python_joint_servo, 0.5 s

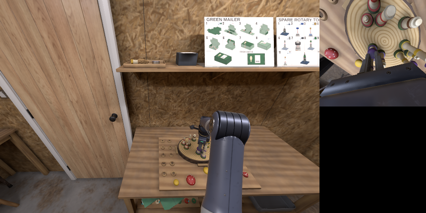R joints 17 47 72 0 62 -82, 562 -149 123, -1 0 -100, 91 -42 0, 14. Torso joints 508. Base. Camera 31 152 760, 87 -1 -49, -1 -100 0
arm.servo_j([0.288, 0.814, 1.258, -0.002, 1.074, -1.429])
arm.gripper.move(0.014)
torso.move(0.508)
base.move(0.000, 0.000, 0.000)

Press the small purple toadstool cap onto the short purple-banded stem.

arm.servo_j([0.274, 0.744, 1.293, -0.002, 1.110, -1.380])
arm.gripper.move(0.048)
